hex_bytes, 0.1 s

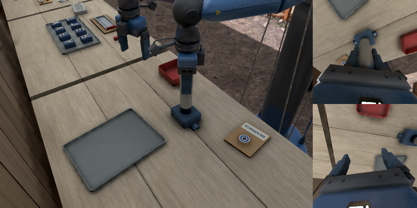R -102 421 742, 0 100 0, 76 0 -65, 94. L 59 450 574, 0 100 0, 8 0 100, 37. Base. Camera 591, -5 67 74, 100 7 0

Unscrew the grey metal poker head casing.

800800800800800800000800800800800800800715800800800
